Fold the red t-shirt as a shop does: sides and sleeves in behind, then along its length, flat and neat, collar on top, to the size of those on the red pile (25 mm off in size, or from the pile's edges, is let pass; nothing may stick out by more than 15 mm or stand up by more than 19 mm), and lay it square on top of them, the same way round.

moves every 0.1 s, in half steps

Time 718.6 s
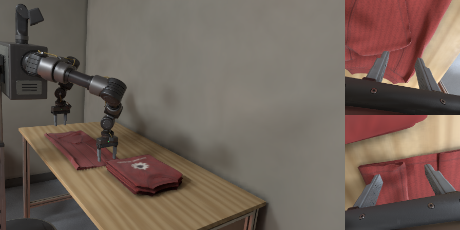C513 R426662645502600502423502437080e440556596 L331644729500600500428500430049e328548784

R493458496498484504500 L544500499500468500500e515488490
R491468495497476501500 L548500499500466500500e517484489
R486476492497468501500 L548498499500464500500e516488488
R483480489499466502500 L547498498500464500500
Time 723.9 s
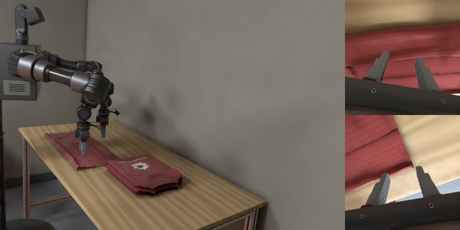C513 R398647624499600500543500410050e425552576 L410643691500600500530500405049e380549737

R508500536500492500500e509492539 B500500477
R506500535500490500500 B500500477
R506500535500490500500 B500500478
R507500533500490500500 L499500502 B500500478
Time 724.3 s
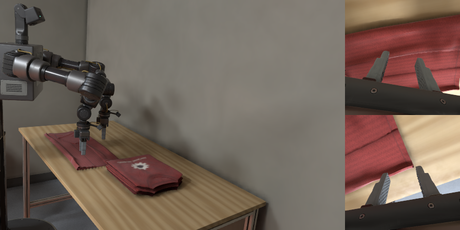C513 R398647624499600500543500410050e421551575 L412643682500600500523500403049e386549731

R507500533501490498500 L498500504 B500500479
R506498531501492498500 B500500481
R506498531500492500500 L498498504 B500500482
R506500531500492500500 L499498506 B500500483
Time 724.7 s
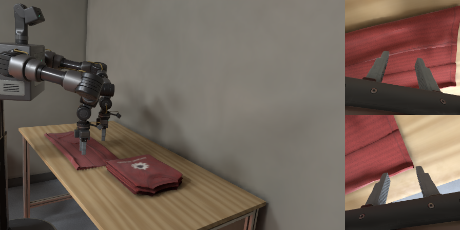C513 R398647624500600500544500410050e418551574 L414643675500600500517500401049e390549726

R505500528500492500500 B500500483
R506500526500494500500 L498500504500498500500 B500500485
R506500523500494500500 L498500504 B500500487
R504500522500494500500 L499500506 B500500488
